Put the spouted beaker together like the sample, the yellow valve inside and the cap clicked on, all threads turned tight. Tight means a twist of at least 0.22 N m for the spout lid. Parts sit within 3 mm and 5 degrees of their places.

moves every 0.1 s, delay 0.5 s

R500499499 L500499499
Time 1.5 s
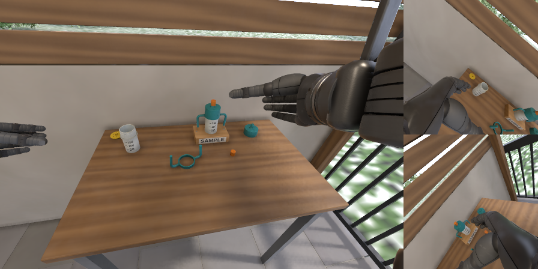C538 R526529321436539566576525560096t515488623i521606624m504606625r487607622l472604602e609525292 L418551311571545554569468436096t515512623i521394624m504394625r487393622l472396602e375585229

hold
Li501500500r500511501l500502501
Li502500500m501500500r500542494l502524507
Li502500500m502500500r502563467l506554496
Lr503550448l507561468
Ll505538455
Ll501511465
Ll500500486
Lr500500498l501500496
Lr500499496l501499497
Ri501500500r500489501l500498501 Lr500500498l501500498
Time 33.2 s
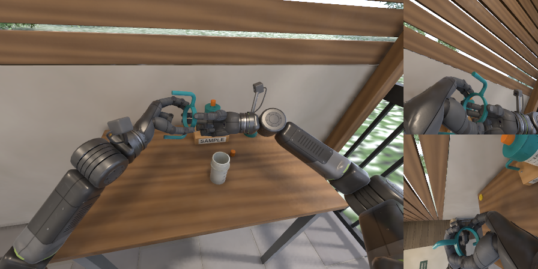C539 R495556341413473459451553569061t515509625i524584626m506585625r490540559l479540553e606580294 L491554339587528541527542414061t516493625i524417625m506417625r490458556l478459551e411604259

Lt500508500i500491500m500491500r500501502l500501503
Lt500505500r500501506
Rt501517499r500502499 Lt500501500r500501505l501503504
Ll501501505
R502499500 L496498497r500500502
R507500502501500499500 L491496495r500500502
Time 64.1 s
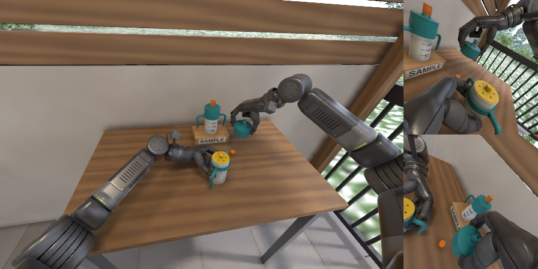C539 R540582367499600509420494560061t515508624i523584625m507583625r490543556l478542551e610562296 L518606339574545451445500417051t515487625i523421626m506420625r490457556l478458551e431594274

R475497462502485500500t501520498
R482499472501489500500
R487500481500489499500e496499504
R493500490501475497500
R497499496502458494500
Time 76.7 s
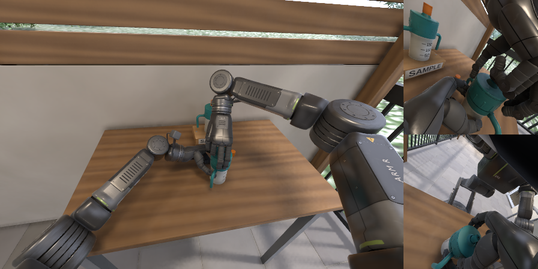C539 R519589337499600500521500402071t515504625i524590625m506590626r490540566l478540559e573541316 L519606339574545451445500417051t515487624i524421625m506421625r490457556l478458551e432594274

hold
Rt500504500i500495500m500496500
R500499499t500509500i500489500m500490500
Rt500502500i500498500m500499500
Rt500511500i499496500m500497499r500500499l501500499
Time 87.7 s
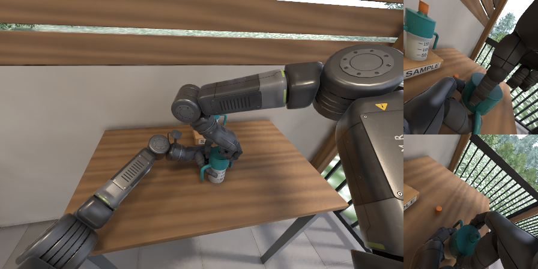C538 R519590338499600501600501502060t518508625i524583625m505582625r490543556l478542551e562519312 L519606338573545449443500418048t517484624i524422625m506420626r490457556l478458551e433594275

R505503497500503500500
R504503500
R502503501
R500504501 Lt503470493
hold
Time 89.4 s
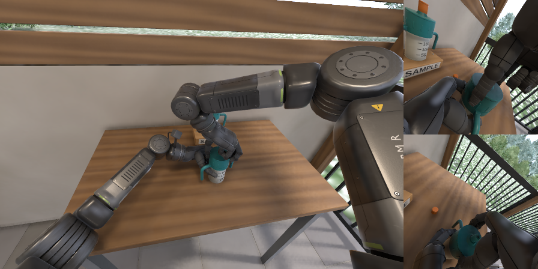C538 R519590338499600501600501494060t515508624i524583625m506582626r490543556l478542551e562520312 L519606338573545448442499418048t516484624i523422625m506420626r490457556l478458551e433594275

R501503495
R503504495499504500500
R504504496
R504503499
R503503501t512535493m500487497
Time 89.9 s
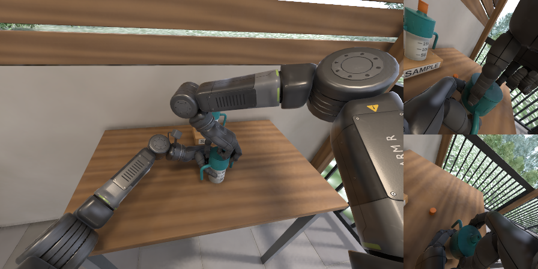C538 R518590338500600501599501487060t513508624i525583625m506583626r490543556l478542551e561520313 L519606338573545448442499418048t515484624i524423625m506420626r490457556l478458551e433594275

R502504501
R500503500
R500503499
R501503497
Rt513536494i496484498m499488498
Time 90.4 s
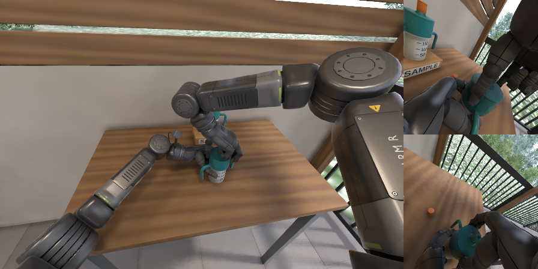C538 R519590338499600501599502485060t513508624i525583625m506583626r490543556l478542551e562520313 L519606338573545448442499418048t515484624i524423625m506420626r490457556l478458551e433594275

hold
hold
R499499499500500500500
Rt514536493
hold
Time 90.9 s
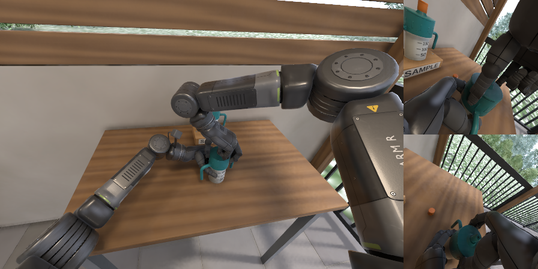C538 R519590338499600501599501485060t513507624i524582625m507582625r490543556l478542551e562520313 L519606338573545448442499419048t515484624i524423625m506420626r490457556l478458551e433593275

hold
hold
R499499499500500500500
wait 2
R500499499
R499499499500500500500
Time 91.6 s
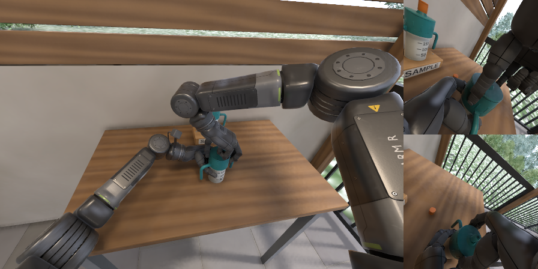C539 R518590338499600501599501487060t515508624i524583625m506583625r490543556l478542551e562520313 L519606338573545448442499419048t515484624i524423625m506420626r490457556l478458551e433593275

hold
hold
hold
R500499499
R501500498500502499500t506520498i498490499m500493499
R503502498500498498500t501502500i500499500m500499500e497493497
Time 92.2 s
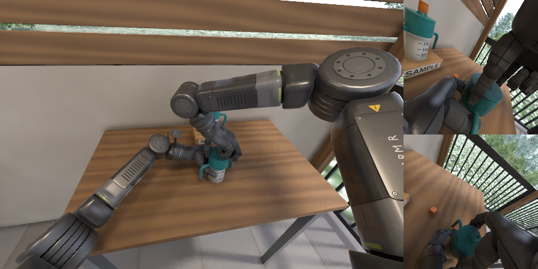C539 R518590338498600500600502490060t516508624i523583625m506583625r490543556l478542551e562520312 L519606338573545448442499418048t515484624i523423625m506420626r490457556l478458551e433593275

R504503498500494498500t500499500i500501500m500501500e498491496
R503503498t500499500i500502500m500502500e497493497
Ri500503500m500503500
R500500499500500500500t500501500i500504500m500504500 Lt500469493i499513498
Rt500496500i500508500m500508500r500499502l500499501
Rt500497500i500506500r500498506l501498505
Rt499498501i500503500r500500505l500499504
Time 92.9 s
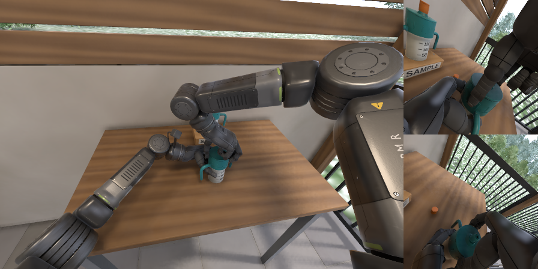C539 R519591338500600501600500496065t516504624i523584625m506583625r490543556l478542551e561518311 L519606338573545449443499418048t517485624i523423625m506421625r490457556l478458551e433594275

Rt499501501r500499503l500499503 Lt500475494i499510498m500514496
R500496499t499502500r500500502l500500502 Lt500490499i500504500m500506499
R500493499t500503500r500500502 Lt500501500i500499500m500499500
R500488498t500503500r500500502l500500502e498490495 Lt500501500i500499500m500499500
R499483498t500503500r500500502e495484492 Lt500501500i500498500m500498500
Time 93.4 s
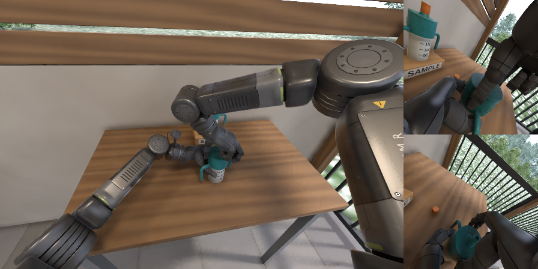C539 R519591338500600501600500496078t516499624i524592625m506591626r490541560l479540554e561517311 L519606339574545449444499417047t516485624i523424625m506421625r490457556l478458551e432594275

R499477498t500503500r500500502l500500502e496481490 Lt500502500i500498500m500498500
R499474499r500500502 Lt500505500i500495500m500495500r500501501l500500501
R500475499 Lt499504500i500495500r500502504l500501504
R500478499t500499500r500499501l501499501e497487492 Lt499502500i500497500m500498500r500501503l500501503
R499483499t500499500e495487492 Lm501501500r500501506l501502505
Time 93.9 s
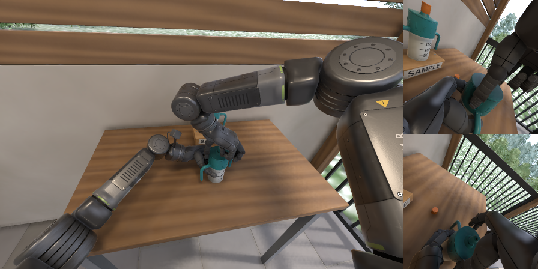C539 R519588338500600501600500496077t515500624i524592625m506592625r490541563l478540557e561514309 L519606338574545449444499417052t516487624i524421625m506419625r490457556l478458551e432594275

R499487499e494488492 L498498500l500501503e498496502
Re496494496 L496497501t499499500l500500503e497493503
L493496504500501500500r500500502l500500502e497490505
L487494509r500500502e498486507
L480493515r500500502l501500501e499481510
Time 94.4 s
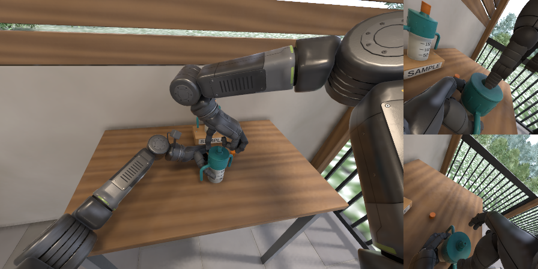C539 R519578338500600500600500496075t515502624i524592625m506592625r490541566l478539559e560507305 L519606338574545449444499417061t516491624i524416625m506414625r490458559l478459554e432594275

R499498498 L474492519500501500500l501500501e499476511
L473492518r500501501e500474511
L477493516e502477510
L483494511e504483507
R500499499 L491496505e505491504
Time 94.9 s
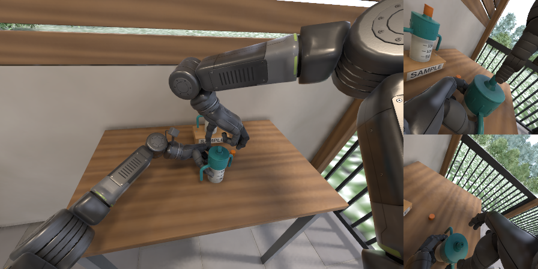C539 R519576338500600501600500496075t515502624i524592625m506592625r490540566l479539560e560505304 L514604342573545448443499418060t515490624i524416625m507416625r490459565l478460558e431588277

Le503496501
hold
hold
Rm500499500 L499499499
Rt500497500i498504500m499490499
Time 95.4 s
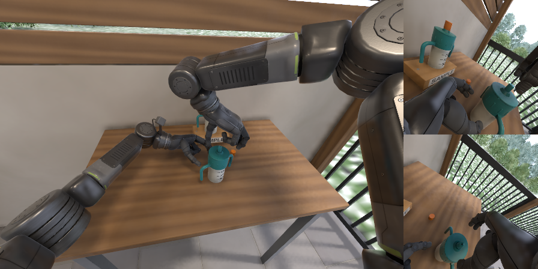C539 R519575337500600501600500496075t515502624i524592625m506592625r490540566l479539560e560505304 L505602349573545448442499419060t515490624i524416625m507416625r490460566l479461559e431579281

Rt500492500i495509500m499468485
Rt500488499i493509499m500455461
Rt500489499i494508498m501467455
Rm501486470
Rm501497489
Rm500499494
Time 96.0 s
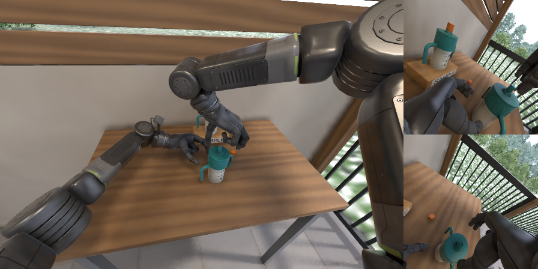C539 R519576338500600501600500496075t515500624i522595626m506585625r490540566l479539560e560505304 L505602349573545448442499418060t515490624i524416625m507416625r490460566l479461559e432579281

Ri500501500
Rm500500497
hold
Rt500505502i500498501
R500494499501498500500t500511502i499493502 L495497497501499500500
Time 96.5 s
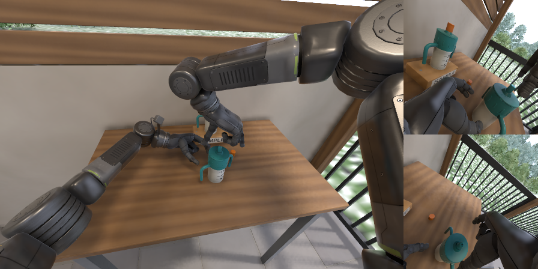C539 R519576338500600501600500496072t515488623i515605624m506544578r490540566l479539560e560505304 L505602349573545448442499419060t515490624i524416625m507416625r490460566l479461559e432579281

R501487500502496501500t500515501i499489501 L490495494502498500500
R502474501504493502500i500488501 L480491488504495502500
R504462502506490504500i500488500 L471487483506493503500
R506451503508486505500i500488500 L461483478508491504500e438502473
R508445505510484505500t500502498i500488500 L455480475510490504500e436497467
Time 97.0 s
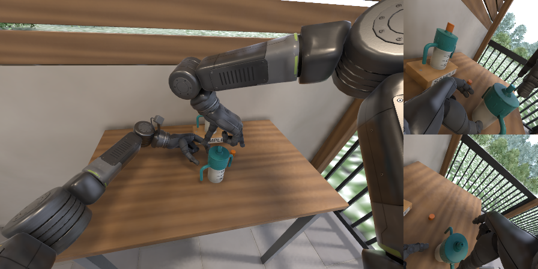C539 R519575338500600501600500497066t515492624i515603625m506544574r490540566l479539560e560505304 L504602349573545448442499418060t515490624i524416625m507416625r490460566l479461559e431579281

R512450511511483505500t500507500i500489500 L453478472510490504500e438493463
R517461517511482506500t500512500i500494500 L452478471510490504500e444491460
R524481524510482506500t500511500i500495500 L452478472510490504500e449488458
R528501528510482506500t500510500i500496500 L453478473510490505500
R530522531511482506500t501503500i501492499e550536503 L453479473510490505500
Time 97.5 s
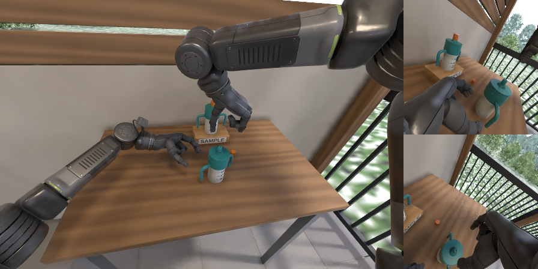C539 R522557340492599510599506516043t515505624i515583625m506544574r490540566l479539560e569498296 L490596343576553462452505412059t515490624i524416625m507416625r490460566l479461559e406581271

R528536530511482506500t500498500i500498500e553551508 L454479473510490505500
R525546526511482506500t500502500e551556505 L453480473510489504500
R521551520511483506500t501511498i501491498m500500499r500500499l500500499e545551497 L454479473510489504500
R516557514511483507500t500501500i500501500m500500501r500500501l500501500e540549492 L452480473510490505500
R511560510511482507500t500499500m500500501r500500501l500501500e537553490 L452479472510490505500
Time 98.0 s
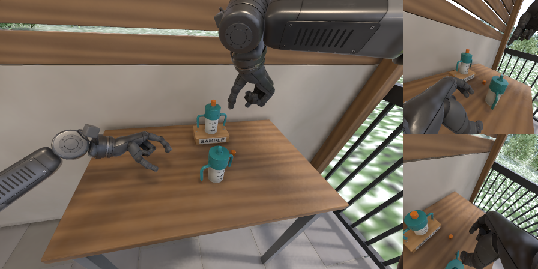C538 R532550352478595523589510545024t515519625i515573625m506543574r490540566l479539560e589503292 L467587331576564486468518407059t515490624i524416625m507416625r490460566l479461559e382575250

R509562507511482507500t499497501l500500501 L452480473510490505500
R508563505511482506500 L453480473510489505500
R507559504510484506500 L453479473510489505500
R505552503509485505500 L454480473510490505500
R504539502506489504500 L458483475509491504500
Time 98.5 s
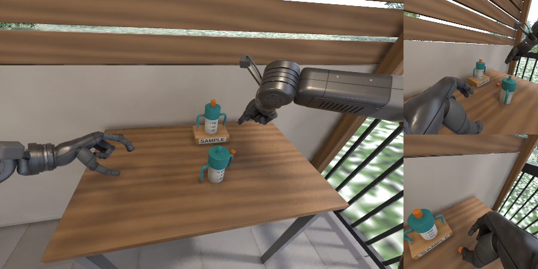C538 R541575363460587530570508571021t515521624i515571625m506543575r490540566l479540559e611528291 L444578319571570511483532407059t515490624i524416625m507416625r490460566l479461559e368568225

R503527502504493503500 L463485479508492503500
R501514501502496502500 L471488484506493503500
L480491489504495502500
L490495494
L496498497
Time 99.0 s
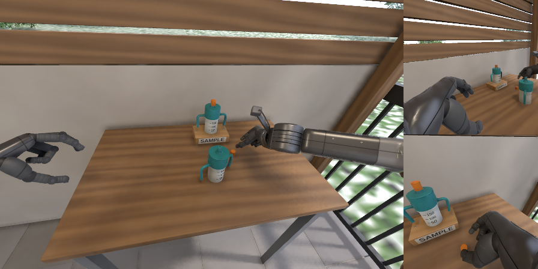C538 R543600365446579530549501587022t515521625i515573625m506543575r490540567l478539560e620546285 L421568308561571534496546411059t515490624i524416625m507416625r490460566l479461559e365559198

hold
hold
hold
hold
R501499500
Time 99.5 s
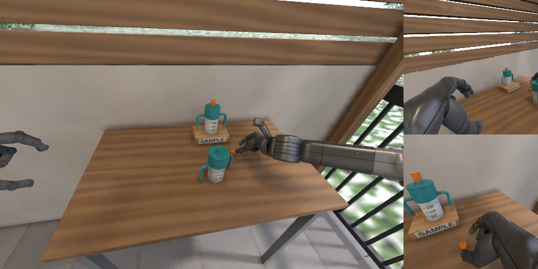C538 R543604366443577530546500589022t515521625i515573625m506543575r490540567l478539560e621547285 L412565304556571543501552414059t515490624i524416625m507416625r490460566l479461559e366554188

R501499501 L501499500
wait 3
R499502500
R497506501501500501500
R495511502
R494514503
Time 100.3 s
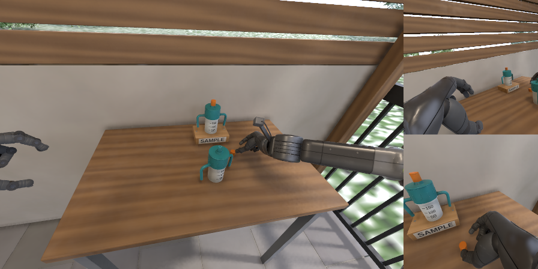C538 R544604366444577530546500589022t515521625i515573625m506543575r490540567l478539560e621547285 L412565304556571543501552414059t515490624i524416625m507416625r490460566l479461559e366554188

R494515503e492507510
R494515503e493511509
R495513502
R496511501
R498506501 L500499500501500500500
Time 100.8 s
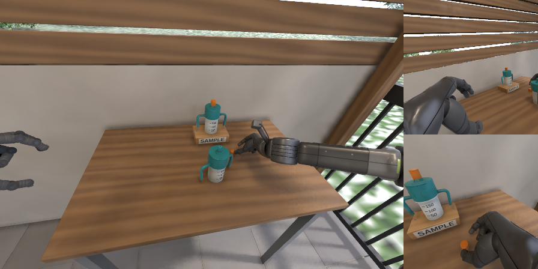C538 R542609367443576530546500589022t515521625i515573625m506543575r490540567l478539560e619548287 L413565304556571543501552414059t515490624i524416625m507416625r490460566l479461559e366554188

R499503501
R500501500
L501499499
hold
hold
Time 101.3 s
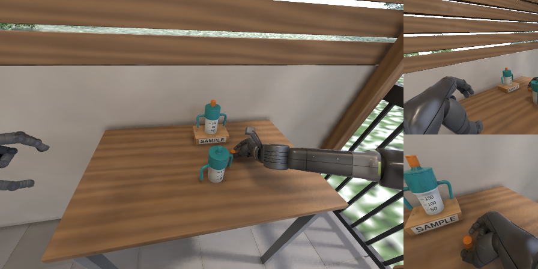C538 R539614368443576530546500589022t515521625i515573625m506543575r490540567l478539560e617551290 L412565304556570543501552414059t515490624i524416625m507416625r490460566l479461559e366554188

L500499499
Rt500508500i500495500
Rt500512500i500489500
Rt500507500i500488500
Rt500505500i500494500
Rt500502499i500498499r500500499
Rt501507498i501495498m500500498r500500498l501500499
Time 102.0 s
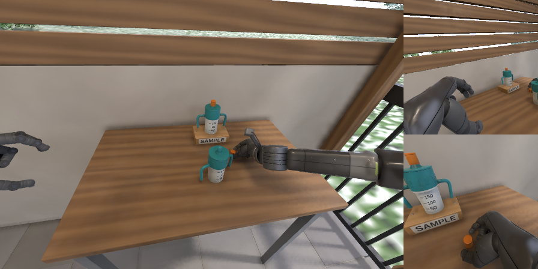C538 R539615368443576530546500589022t515521625i515573625m506543575r490540567l478539560e617552290 L413565304556570543501552415059t515490624i524416625m507416625r490460566l479461559e366554188

Rt501511497i501491497m500500497r500500497l501500497
Rt501511497i502489497m500500497r500500497
R500497499m500500497r500500497l501500497
R500493499m500500497r500500497l501500497
R499485498500499500500i501490497m500500497r500500497
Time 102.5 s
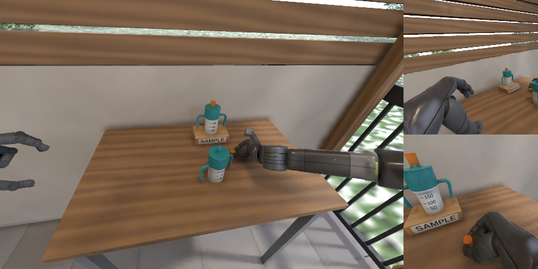C538 R539615368443576530546500589007t515531625i515563625m506544575r490540566l478539560e617552290 L413565304556570543501552415059t515490624i524416625m507416625r490460566l479461559e366554188

R498476497500498500500m500500497r500500497l500500498
R495466493500495500500
R492459488500491500500m500500497r500501497l500500498
R488455483500488500500
R484454478500486500500m500500497l500501498e509489487
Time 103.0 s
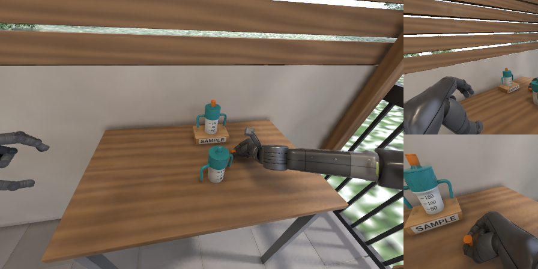C538 R539614368443576530546500589006t515532624i516562625m506544570r490540561l479539555e617551290 L413565304556570543501552415059t515490624i524416625m507416625r490460566l479461559e366554188

R482456475500485500500e507490489
R480455473500484501500m500501498r499501499l500501499e505490490 Le500499500
R479459471500484500500
R478461470500484500500
R478467470500485500500m500500499r500502499l500501499
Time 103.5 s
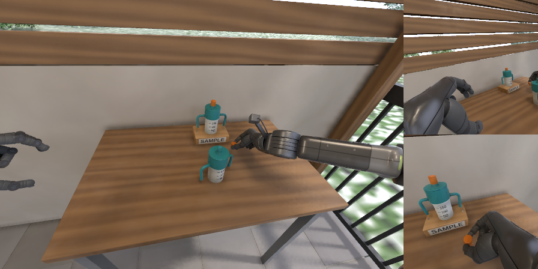C538 R536596363440576523535500594006t515532624i515562625m507544566r490541558l479539553e621547284 L413565304556570543501552415059t515490624i524416625m507416625r490460566l479461559e366554188

R480476472500487500500
R483488477500489500500
R487498483500492500500
R492504489499495501500
R497507495
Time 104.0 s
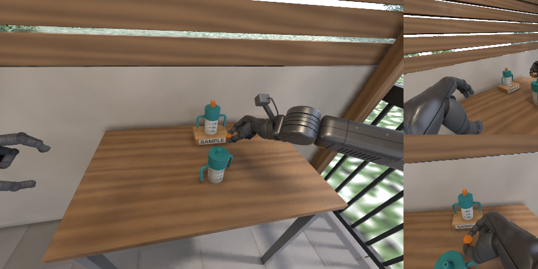C538 R525577349436576507510499599006t515532624i515562625m507545564r490541557l478541552e622544282 L412566304556570543501552415059t515490624i524416625m507416625r490460566l479461559e366554188

R500506498
hold
hold
R500499500
hold
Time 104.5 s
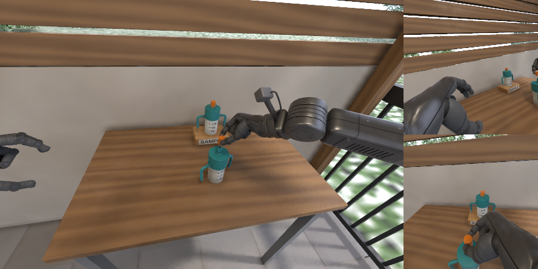C538 R519574340435576497496500600006t515532624i515562625m507545563r490543556l478541551e622543282 L412566304556570543501552415059t515490624i524416625m507416625r490460566l479461559e366554188

hold
R500501500
R500503500
R500505500
R500505500
R500505500
R500505500
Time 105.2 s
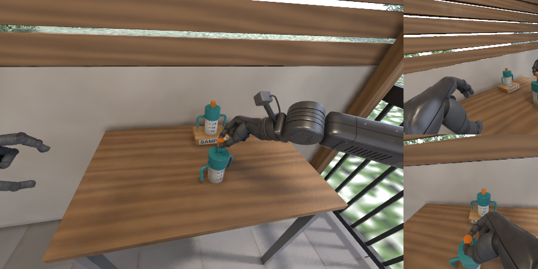C538 R519575340435576497496500600006t515532624i515562625m507545563r490543556l478541551e622544282 L412566304556570544501552415059t515490624i524416625m507416625r490460566l479461559e366554188

R501505499
R501505499
R501505500
R500505500
R500505500
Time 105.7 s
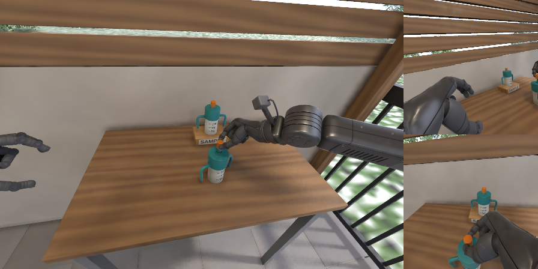C538 R518578340435576497496500600006t515532624i515562625m507545563r490543556l478541551e622544282 L412566304556570544501552415059t515490624i524416625m507416625r490460566l479461559e366554188

R500505499
R500505500
R500504500
R501503500
R500499500
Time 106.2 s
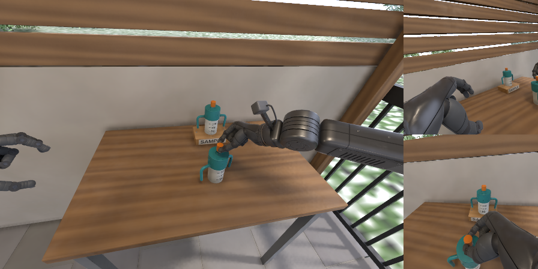C538 R518581340435576497496500600006t515532624i515562625m507545563r490543556l478541551e622545282 L412566304556570544501552415059t515490624i524416625m507416625r490460566l479461559e366554188

hold
R500499500
hold
hold
hold
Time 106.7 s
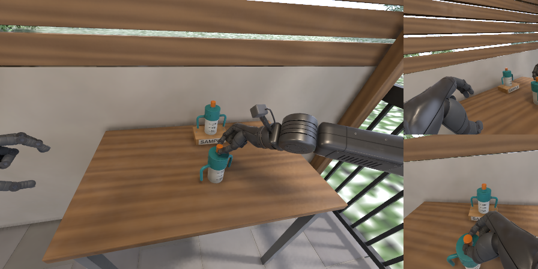C538 R518582340435576497496500600006t516532624i516562625m507545563r490543556l478541551e622546283 L412566304556570544501552415059t515490624i524416625m507416625r490460566l479461559e366554188

Rt501517494i503483494m500500501r500500501l500500501
R501503500t502527489i505474489
R501505500t502529488i505472487
R501507500t503529488i506471487r500500499
R501508500m500500499l501500499
R501510500
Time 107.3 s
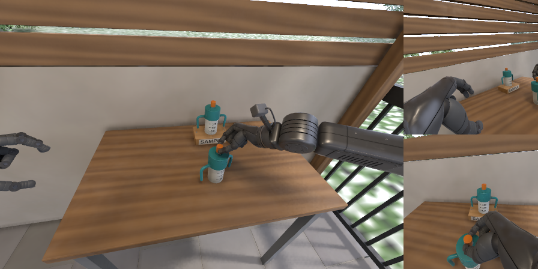C538 R518582340435576497496500600006t516533624i516562625m507545563r490543556l478541551e622546282 L412566304556570544501552415059t515490624i524416625m507416625r490460566l479461559e366554188

R501512500
R501514500
R501514500
R501514500t498529487
R501514500
